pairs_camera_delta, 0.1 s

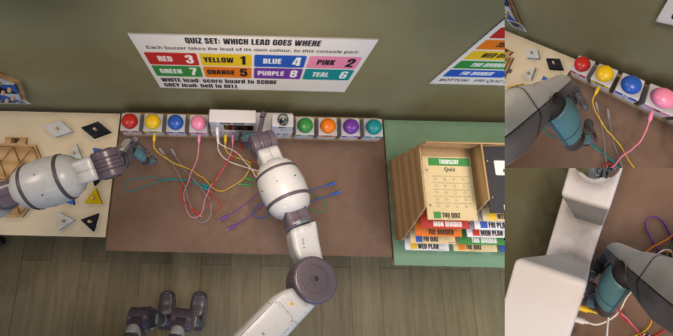R -52 -117 1236, -74 -20 65, 61 22 76, 0, tips 23 45 133, 27 69 136, 9 56 79. L -377 -44 1145, 50 22 84, 66 52 -53, 11, tips 24 -36 133, 26 -80 136, 8 -55 92. Base. Camera 1236, 1 -22 -98

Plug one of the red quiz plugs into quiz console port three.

R: position x=-1 y=-8 z=+0 rotation rx=+0.3 ry=-0.1 rz=-0.1 grip=+1 thumb thumb_x=+4 thumb_y=+20 thumb_z=-11 index index_x=+4 index_y=-20 index_z=-13 middle middle_x=+0 middle_y=+0 middle_z=+0 | L: position x=+0 y=-1 z=+2 rotation rx=-0.1 ry=+0.0 rz=+0.0 grip=+1 thumb thumb_x=+0 thumb_y=+0 thumb_z=+0 index index_x=+0 index_y=+1 index_z=+0 middle middle_x=+0 middle_y=+0 middle_z=+0 | base forward=+0 left=+0 turn_left=+0.0
